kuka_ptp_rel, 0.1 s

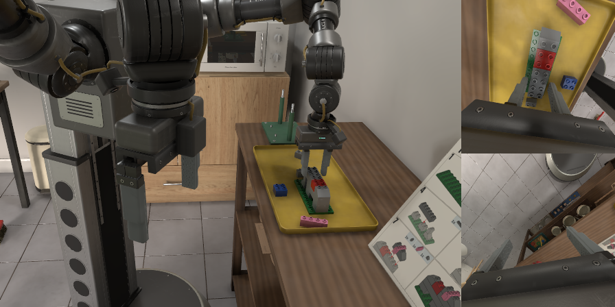R joints -20 133 22 109 -70 36 132, 428 -468 322, 0 0 -100, 0 100 0, 110. L joints 104 15 -121 102 -61 8 -67, 510 137 76, 0 0 -100, -88 -47 0, 42. Torso joints 730. Base. Camera 647 -823 603, -32 83 -46, 92 38 4

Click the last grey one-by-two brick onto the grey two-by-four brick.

R: PTP_REL {A1 0.20, A2 -0.05, A3 0.03, A4 0.24, A5 -0.06, A6 -0.03, A7 0.15}
L: PTP_REL {A1 1.62, A2 1.34, A3 -0.02, A4 2.32, A5 -0.15, A6 0.41, A7 1.17}
